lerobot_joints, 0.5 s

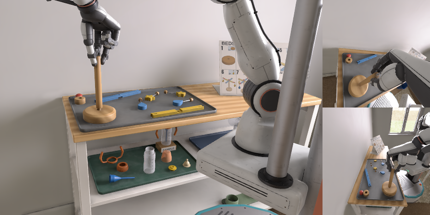R joints -42 21 73 -76 117 67, 604 274 234, 1 0 -100, 44 -90 0, 14, tips 21 47 177, 34 81 178, 8 82 178, -14 61 80, -31 60 72. Torso joints 325. Camera -208 819 431, 62 -69 -36, -73 -68 4
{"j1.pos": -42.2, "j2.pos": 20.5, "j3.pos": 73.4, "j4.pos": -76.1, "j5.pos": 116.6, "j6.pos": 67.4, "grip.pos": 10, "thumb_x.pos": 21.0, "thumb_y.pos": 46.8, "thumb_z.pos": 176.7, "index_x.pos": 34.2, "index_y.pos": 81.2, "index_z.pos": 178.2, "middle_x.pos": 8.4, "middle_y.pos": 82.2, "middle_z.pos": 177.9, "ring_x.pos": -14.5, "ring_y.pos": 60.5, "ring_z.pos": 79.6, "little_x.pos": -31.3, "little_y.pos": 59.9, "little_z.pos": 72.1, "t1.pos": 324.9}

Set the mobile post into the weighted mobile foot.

{"j1.pos": -41.2, "j2.pos": 27.7, "j3.pos": 63.1, "j4.pos": -83.8, "j5.pos": 134.4, "j6.pos": 65.6, "grip.pos": 15, "thumb_x.pos": 20.7, "thumb_y.pos": 43.2, "thumb_z.pos": 176.8, "index_x.pos": 34.2, "index_y.pos": 84.5, "index_z.pos": 178.4, "middle_x.pos": 8.4, "middle_y.pos": 85.6, "middle_z.pos": 177.7, "ring_x.pos": -14.7, "ring_y.pos": 60.2, "ring_z.pos": 79.8, "little_x.pos": -30.7, "little_y.pos": 59.8, "little_z.pos": 71.9, "t1.pos": 325.0}
